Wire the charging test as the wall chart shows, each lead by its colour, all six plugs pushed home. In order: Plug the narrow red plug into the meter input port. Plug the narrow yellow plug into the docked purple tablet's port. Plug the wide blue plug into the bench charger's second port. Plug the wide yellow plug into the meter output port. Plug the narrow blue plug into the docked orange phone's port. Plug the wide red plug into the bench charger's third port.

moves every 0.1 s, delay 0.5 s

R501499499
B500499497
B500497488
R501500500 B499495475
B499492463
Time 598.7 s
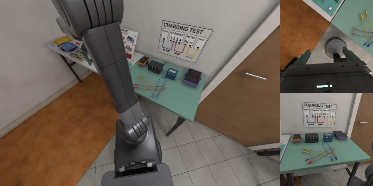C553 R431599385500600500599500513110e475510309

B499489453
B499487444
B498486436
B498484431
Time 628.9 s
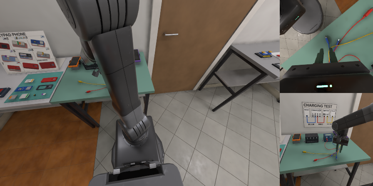C553 R448626363500600500405500531019e483508299

hold
hold
R500500500
R500500501
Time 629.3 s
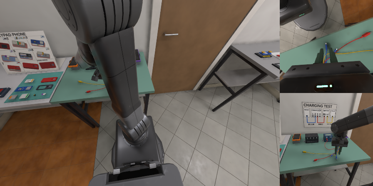C553 R446626359501600500401501514019e483508298

hold
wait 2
R496507503501500506500
R492513506502500511500
R492515507502500512500
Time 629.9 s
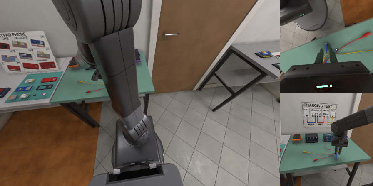C553 R446626359500600500401501514019e483508299

R492515507502501512500
R496513504502501509500
R500511501501500504500
R501509500
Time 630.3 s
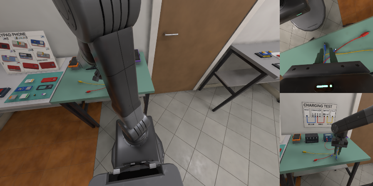C553 R444630361490599501401490514019e483508300

R501507500
R504504499500500498500
R508503499499500495500
R510506498498500487500
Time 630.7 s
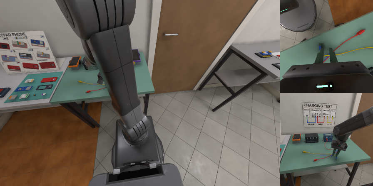C553 R442636362480598503403479514019e480509304

R510508498497500479500
R508509499496500476500
R507507499497500477500
R509503499498500484500
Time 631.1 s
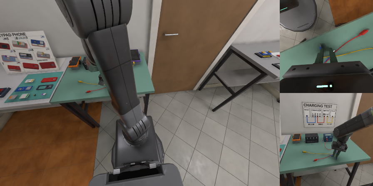C553 R444636362483598503403483514019e480509305

R510500498
R508501498501500507500
R504502499503500516496
R502502500502500512500
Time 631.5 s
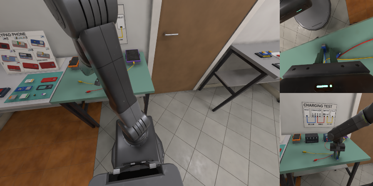C553 R448640361519598498403519514019e470512311

hold
R500500500500500501506
hold
hold
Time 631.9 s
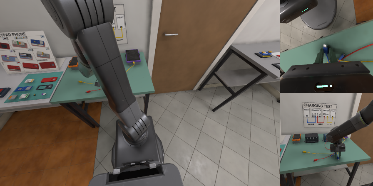C553 R450640361510599499402510514019e472511310

hold
R500502499501500503500
R500504499501500505500
R501504499500500505500
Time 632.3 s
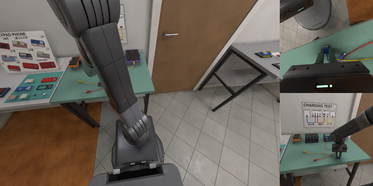C553 R450640361506600499401507514016e474511309

R501504500500500503490
R501502500
R501501500
hold
hold
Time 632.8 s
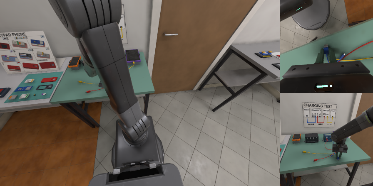C553 R450641361502600500401501514016e475510309

hold
hold
R500497500
R499491500500501500500
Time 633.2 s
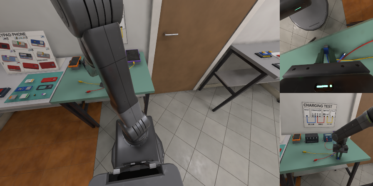C553 R450641361500600500401500514015e475510309

R496483503500506500500
R492478506500512500500
R485477512500521500500
R479477516500530500500
R474483520500536500500
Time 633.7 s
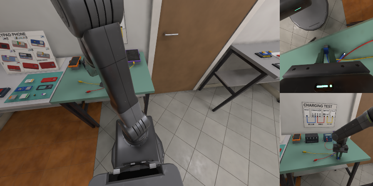C553 R450639361500600500401500516015e476510307

R471489522500539501500
R470495523500541501500
R470498523500542500500
R471500522500542500500
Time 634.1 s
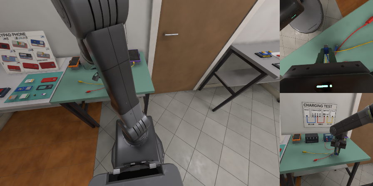C553 R442629367500600500414500551015e477510305

R471500522500541501500
R471500522500541501500
R470500522500542500500
R471500522500542500500
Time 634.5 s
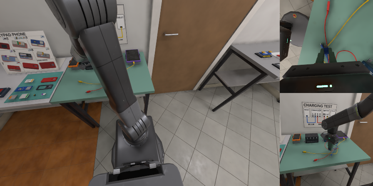C553 R430627376500600500454500589015e469512313

R471500523500541501500
R471500522500541501500
R471500522500542500500
R471500522501541500500
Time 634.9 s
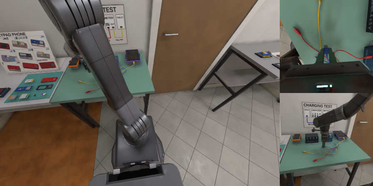C553 R415627387500600500524500597015e460517321

R472500522501540501500
R475501522500535501500
R480503523500528501500
R487505521500519500500
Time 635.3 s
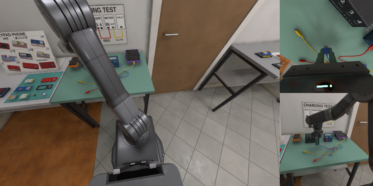C553 R402627397500600500577500563015e450524330

R492506518501510500500
R496505513501504501500
R499503507
R501501503
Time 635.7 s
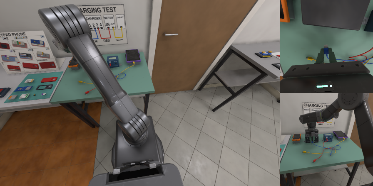C553 R392628406500600500597500523015e442532337

hold
hold
hold
hold
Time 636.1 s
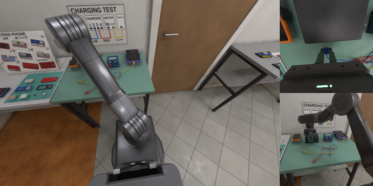C553 R390631413499600500599501514015e439537342

hold
R501498499
hold
R501498499
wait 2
R502500502500500499500
R503500505
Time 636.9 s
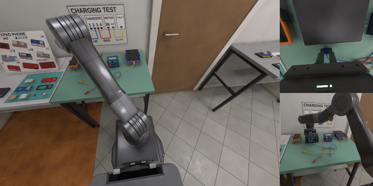C553 R390631413499600500599501514015e439537342

R502500506
R500499505
R500499504
R500499504
R500499505
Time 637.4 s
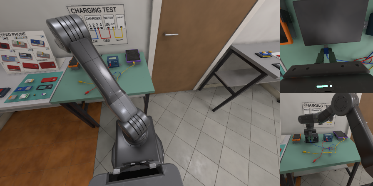C553 R390631414500600500599500514015e439538343

R500499507
R500499508
R500500508
R500500507
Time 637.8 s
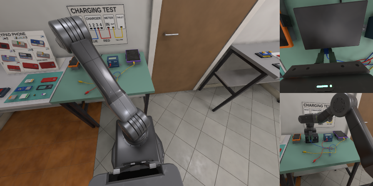C553 R390631416500600500599500514015e438539344

hold
R501499500
R501499497
hold
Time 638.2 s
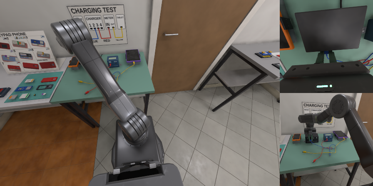C553 R390631419501600499599499514015e437541347

R502499497
hold
hold
R502499499
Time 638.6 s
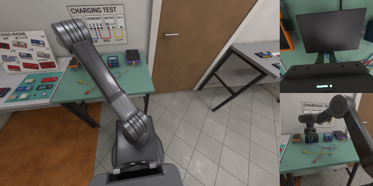C553 R390631418500600501599500514015e438541345

R501499500499500500514
R501499500499500500507
hold
hold
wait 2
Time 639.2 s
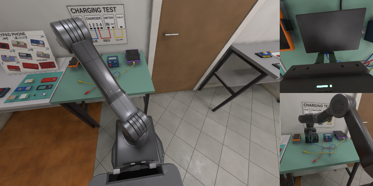C553 R390631418500600500599500514015e438541346

hold
R501496499
R501493497
R502489491
